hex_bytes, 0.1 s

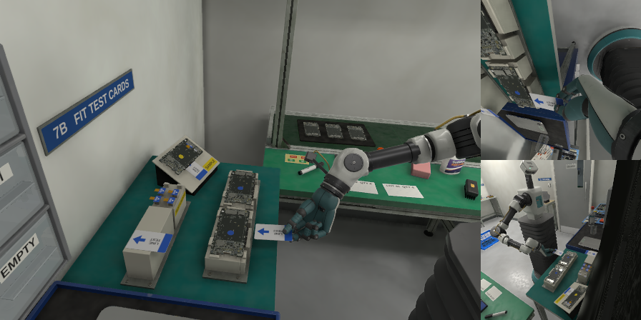R 130 524 558, -77 14 -62, 10 99 10, 0, tips 16 40 124, 24 52 125, 7 50 126, -10 43 56, -22 42 51. Base. Camera 594, 2 51 86, 100 -4 0

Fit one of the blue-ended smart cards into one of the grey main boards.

82683881F7DC7B07CDFF4800800800800800800800800800800800800800800800800800800
